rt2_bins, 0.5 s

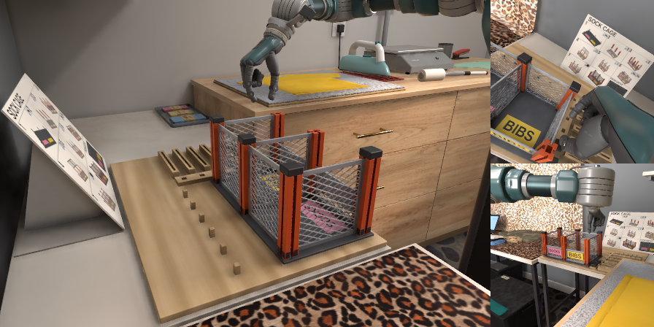R 524 -336 216, 1 19 -98, 99 -11 -1, 19, tips 15 23 124, 15 70 125, 7 43 74, -10 40 66, -21 39 60. Base. Camera 1011 380 401, -48 -79 -39, -85 52 -1

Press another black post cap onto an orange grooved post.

0 128 97 57 128 128 127 205 128 128 128 128 128 128 128 128 128 128 128 128 128 128 128 128 128 128
